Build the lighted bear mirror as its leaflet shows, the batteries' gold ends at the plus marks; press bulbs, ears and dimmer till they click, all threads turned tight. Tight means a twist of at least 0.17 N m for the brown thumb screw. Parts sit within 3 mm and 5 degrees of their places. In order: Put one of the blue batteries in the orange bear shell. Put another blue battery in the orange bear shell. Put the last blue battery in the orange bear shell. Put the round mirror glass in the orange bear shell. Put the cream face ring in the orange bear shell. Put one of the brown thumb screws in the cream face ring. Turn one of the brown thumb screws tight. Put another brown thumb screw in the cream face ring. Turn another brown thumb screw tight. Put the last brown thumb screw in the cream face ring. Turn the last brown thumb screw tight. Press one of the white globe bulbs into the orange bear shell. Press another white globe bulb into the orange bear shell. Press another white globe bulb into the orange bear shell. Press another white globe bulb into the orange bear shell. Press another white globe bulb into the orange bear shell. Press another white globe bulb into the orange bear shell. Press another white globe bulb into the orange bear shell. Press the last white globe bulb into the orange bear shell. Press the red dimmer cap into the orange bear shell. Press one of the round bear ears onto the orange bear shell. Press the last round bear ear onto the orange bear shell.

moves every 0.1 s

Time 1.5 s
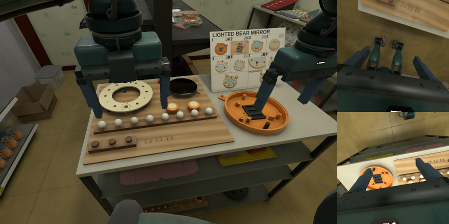C543 R566563323499600500402499479110e621505272 L484551308500600500597500522110e413514288 E487543

hold
R500503500 L500503500
R500509500e500509500 L500509500e500509500
R500517500e500518500 L500517500e500518500
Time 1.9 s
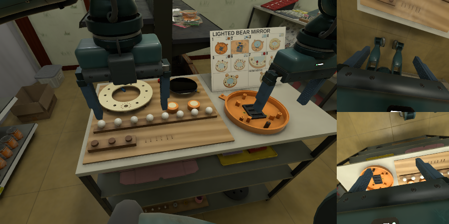C543 R566564323499600500402499479110e621504272 L484552308500600500597500522110e413514289 E487543

R500524500e500523500 L500523500e500523500
R500527500e500523501 L500527500e499524501
R500523500e500521500 L500524500e500522500
R500521500e500521500 L500521500e500521500
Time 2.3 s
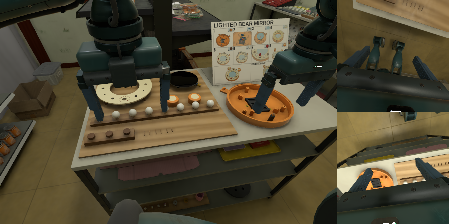C543 R566565323499600500402499479110e621505272 L484553308500600500597500522110e413514289 E487543

R500520500e500521500 L500519500e500520500
R500516500e500519500 L500516500e501518500
R500508500e499513499 L500509500e501512499
L500502500
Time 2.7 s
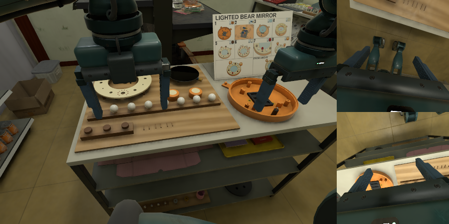C543 R566563323499600500402499479110e621505272 L484551308500600500597500522110e413514288 E487543

hold
hold
hold
hold
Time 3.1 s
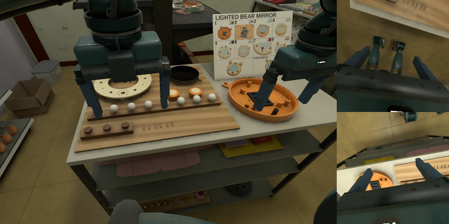C543 R566563323499600500402499479110e621505272 L484551308500600500597500522110e413514288 E487543

B500500497
B501501490
B502502482
B503502474
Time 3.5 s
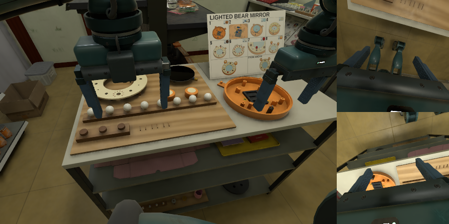C543 R566563323499600500402499479110e621505273 L484551308500600500597500522110e413514287 E488543

B504503466
B504504459
B505504452
B506505446
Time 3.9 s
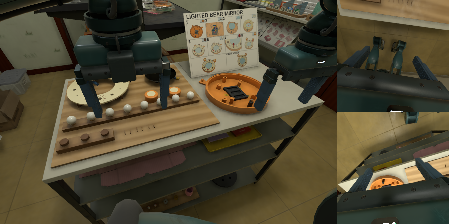C543 R566563323499600500402499479110e620505274 L484551308500600500597500522110e413514286 E488543

B507505438
B507506433
B508506430
B508507425
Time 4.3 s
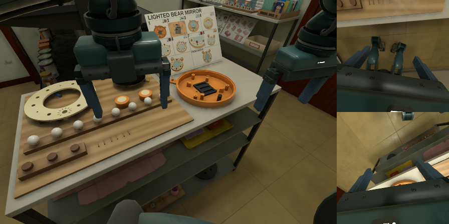C543 R566563323499600500402499479110e621505272 L484551308500600500597500522110e413514288 E487543

B509507421
B509507418
B509507417
B509507416
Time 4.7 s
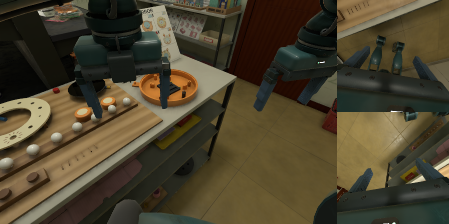C543 R566563323499600500402499479110e620505275 L484551308500600500597500522110e412514285 E487543

B509507417
B509507417
B509506420
B509506422
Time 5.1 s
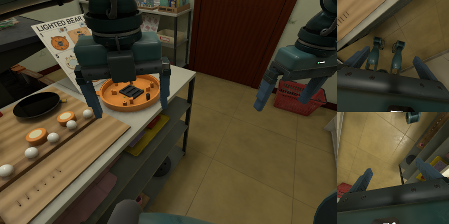C543 R566563323499600500402499479110e620505275 L484551308500600500597500522110e412514285 E488543

B508506424
B508506429
B507506433
B507506439
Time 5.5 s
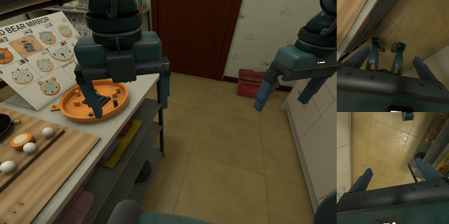C543 R566563323499600500402499479110e620505274 L484551308500600500597500522110e412514286 E487543

B506505444
B505504451
B504504457
B504503465
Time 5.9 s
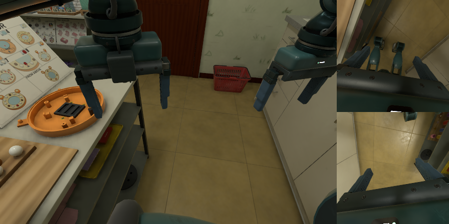C543 R566563323499600500402499479110e620505273 L484551308500600500597500522110e413514287 E487543

B503502473
B502502481
B501501489
hold
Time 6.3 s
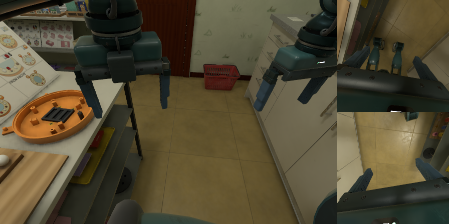C543 R566563323499600500402499479110e621505272 L484551308500600500597500522110e413514288 E487543

hold
hold
hold
E505499
E526497
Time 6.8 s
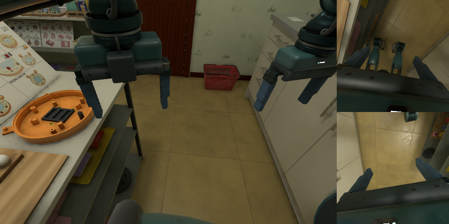C543 R566563323499600500402499479110e621505271 L484551308500600500598500522110e414514289 E488543

E557493
E586490
E599488
E590489
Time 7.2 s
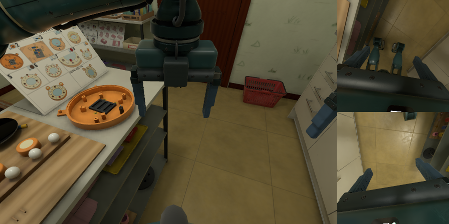C541 R591564299499600500400499509110e628506234 L508552309500600500600500492110e435515311 E505540

E562493
hold
hold
hold
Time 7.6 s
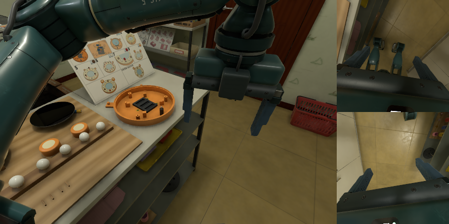C539 R604564279499600500404499529110e626507207 L525552306500600500596500471110e454516323 E517539

hold
hold
hold
L484504506500497500460e480494499
L466507513500494500460e460495499
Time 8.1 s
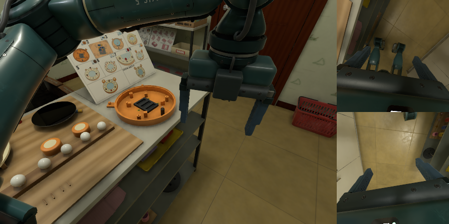C539 R604564278499600500405499530110e626507206 L521553307500600500597500474103e451515323 E517539

L451509518500491500460e447504499
L444511520500489500460e441512497
L442512520499488500460e439515492
L440513519499487500460e439517486
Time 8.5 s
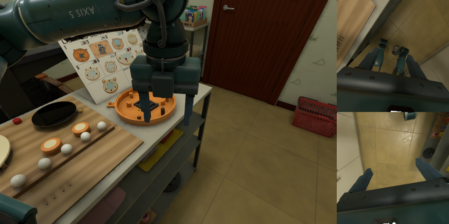C539 R604564278499600501405499530110e626507206 L497558316501600500600499490067e426519321 E517539

L440513518500486501460e440516480
L440512517500486501466
L440512516500486501500
L439513515500486501500
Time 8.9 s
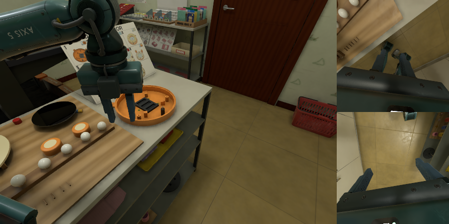C539 R604564278499600500405499530110e626507206 L471564323501600500599499511031e402526311 E517539

L438513513500485501500
L438512512500485501500
L439512511500485500500
L439512509500485500500
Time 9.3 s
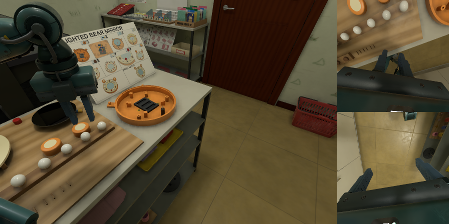C539 R604564278499600500405499530110e626507206 L444569328501600500594499534029e383535293 E517539

L438512507500485501500
L438512506500485501500
L438512505500485501500
L437513504501485501500
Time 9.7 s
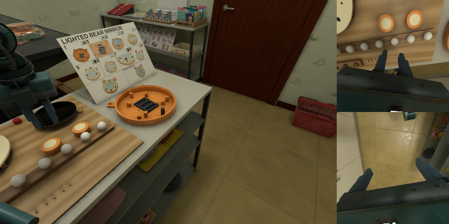C539 R604564278499600500405499530110e626507206 L417575330501600500584500554029e374540274 E517539

L438512502501485501500
L437512500500485501500e494508468
L437513498500485500500e497508474
L438513496500486500500e497506476
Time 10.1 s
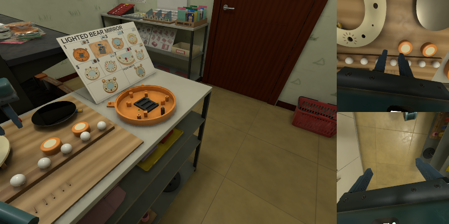C539 R604564278499600501405499530110e626507206 L389580329501600500570499571029e371543260 E517539

L438512494500486501500e498502478
L438512492500486501500e499502482
L438512491500487501500e500503486
L439513490501487501500
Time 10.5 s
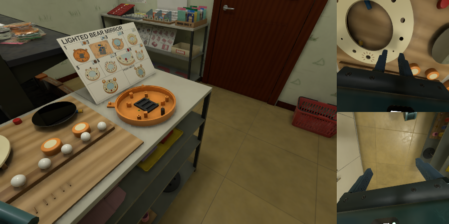C539 R604564278499600500405499530110e626507206 L366585326501600500556500583029e370545252 E517539

L439514487500488501500
L444515487500490501500
L458517490500492501500
L474518494500495501500
